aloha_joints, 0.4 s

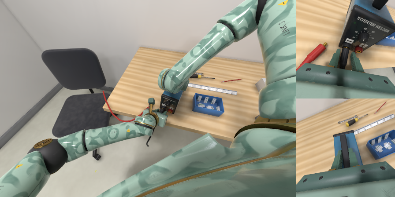R joints -58 139 32 132 84 -107 5, 423 -353 1007, 43 -60 -67, -81 -58 0, 20. L joints 58 -4 -100 88 25 -54 -99, 363 -236 883, 39 -68 -62, -80 -58 13, 33. Torso joints 377. Camera 121 -35 1406, 55 -27 -79, -45 -90 0
[1.007, -0.073, -1.750, 1.529, 0.431, -0.936, -1.720, 0.30, -1.015, 2.431, 0.567, 2.299, 1.460, -1.860, 0.087, 0.18, 0.377]

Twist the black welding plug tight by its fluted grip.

[1.011, -0.005, -1.724, 1.501, 0.502, -0.629, -1.737, 0.30, -1.007, 2.436, 0.568, 2.310, 1.472, -1.868, 0.098, 0.00, 0.377]
